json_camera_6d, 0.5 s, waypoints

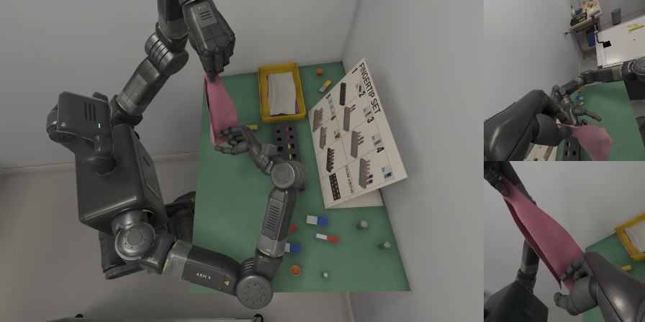R -63 -55 675, -94 6 34, 10 -90 43, 12, tips 15 28 125, 16 66 126, 6 44 74, -10 40 66, -21 39 60. L -69 -191 523, 3 50 86, -51 -73 45, 0, tips 14 -38 125, 17 -52 126, 6 -45 63, -10 -43 56, -22 -42 51. Base. Camera 846, -14 -44 -89
{"right": {"position": [-0.063, -0.055, 0.675], "rotation": [-0.330, -0.432, -0.840, 0.096, -0.900, 0.425], "gripper": 0.012, "thumb": [0.015, 0.028, 0.125], "index": [0.016, 0.066, 0.126], "middle": [0.006, 0.044, 0.074], "ring": [-0.010, 0.040, 0.066], "little": [-0.021, 0.039, 0.060]}, "left": {"position": [-0.069, -0.191, 0.523], "rotation": [-0.860, 0.454, -0.235, -0.510, -0.735, 0.447], "gripper": 0.000, "thumb": [0.014, -0.038, 0.125], "index": [0.017, -0.052, 0.126], "middle": [0.006, -0.045, 0.063], "ring": [-0.010, -0.043, 0.056], "little": [-0.022, -0.042, 0.051]}, "base": [0.000, 0.000, 0.000]}

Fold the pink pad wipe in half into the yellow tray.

{"right": {"position": [-0.063, -0.055, 0.675], "rotation": [-0.330, -0.432, -0.840, 0.096, -0.900, 0.425], "gripper": 0.012, "thumb": [0.015, 0.028, 0.125], "index": [0.015, 0.066, 0.126], "middle": [0.006, 0.044, 0.074], "ring": [-0.010, 0.041, 0.066], "little": [-0.021, 0.039, 0.059]}, "left": {"position": [-0.069, -0.191, 0.522], "rotation": [-0.860, 0.453, -0.236, -0.510, -0.735, 0.447], "gripper": 0.000, "thumb": [0.017, -0.056, 0.119], "index": [0.020, -0.035, 0.119], "middle": [0.006, -0.044, 0.063], "ring": [-0.010, -0.043, 0.056], "little": [-0.022, -0.042, 0.051]}, "base": [0.000, 0.000, 0.000]}
